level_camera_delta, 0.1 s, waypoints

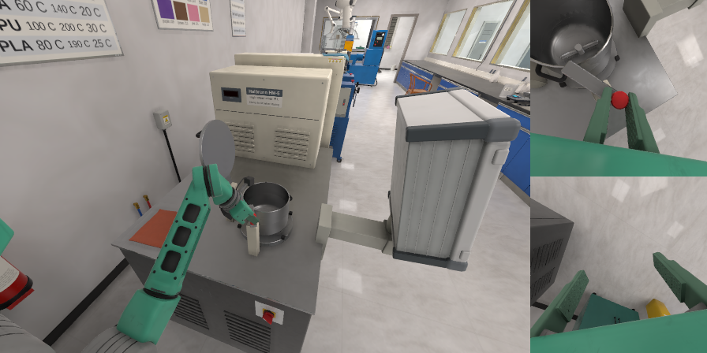R 222 572 -134, 0 100 0, 45 0 -89, 104. L -35 508 482, 46 85 27, 51 0 -86, 22. Base. Head 63 35. Camera 1545, 0 57 82, 100 0 0

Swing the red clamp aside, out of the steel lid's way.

R500500498 L504499498500480500480 B500500500 E498500
